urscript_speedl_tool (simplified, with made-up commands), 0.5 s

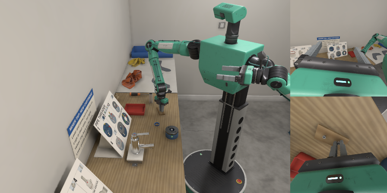R 96 1016 1491, 1 100 0, 72 -1 -69, 10. L 323 408 876, -88 7 46, 46 7 88, 110. Base. Camera 1899, -2 51 86, 100 4 0

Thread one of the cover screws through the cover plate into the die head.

right: speedl(in_tool([-0.037, 0.040, -0.157, 0.26, -0.33, -0.28]), a=5)
right: rq_move(255)
left: speedl(in_tool([0.001, 0.001, 0.000, 0.00, 0.00, 0.00]), a=5)
left: rq_move(0)
set_base([0.000, 0.000, 0.000])
